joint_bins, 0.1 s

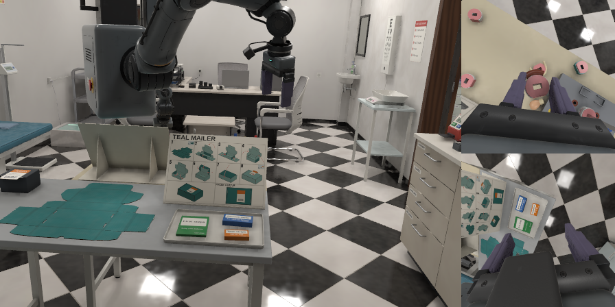R joints 5 126 14 124 -66 42 140, 374 -359 516, 12 19 -97, 2 -98 -19, 94. L joints 40 87 -72 95 -57 -38 -2, 336 685 147, 7 55 -83, 99 -13 0, 43. Torso joints 557. Base. Camera -249 -1339 681, 43 86 -28, 90 -43 4

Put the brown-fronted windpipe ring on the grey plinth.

128 128 128 128 128 128 128 255 130 131 131 136 140 126 104 89 128 128 128 128
